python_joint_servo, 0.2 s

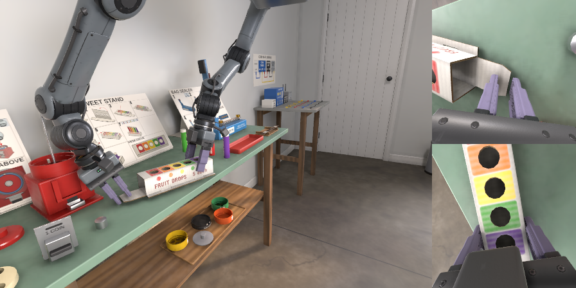R joints 26 6 -91 76 -19 -50 57, 267 134 891, 21 30 -93, 82 -58 0, 66. L joints 50 32 -100 41 -53 21 64, 407 333 870, -22 -31 -93, 54 75 -38, 22. Torso joints 701. Base. Camera -29 788 1176, 30 -91 -29, -95 -29 -6
right.servo_j([0.449, 0.107, -1.595, 1.323, -0.326, -0.874, 0.994])
right.gripper.move(0.066)
left.servo_j([0.870, 0.564, -1.749, 0.708, -0.931, 0.359, 1.121])
left.gripper.move(0.022)
torso.move(0.701)
base.move(0.000, 0.000, 0.000)

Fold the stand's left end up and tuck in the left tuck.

right.gripper.move(0.057)
left.servo_j([0.871, 0.563, -1.743, 0.708, -0.950, 0.383, 1.123])
